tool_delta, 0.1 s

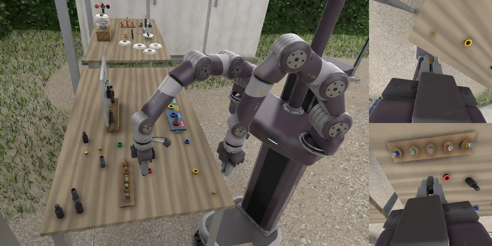R -104 730 680, 0 100 0, -29 0 96, 18. L 218 707 669, 0 100 0, -58 0 82, 10. Base. Camera 815, 5 59 81, 100 -8 0

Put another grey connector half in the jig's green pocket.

R494508453500499500482 L500500500500500500490 B500500500
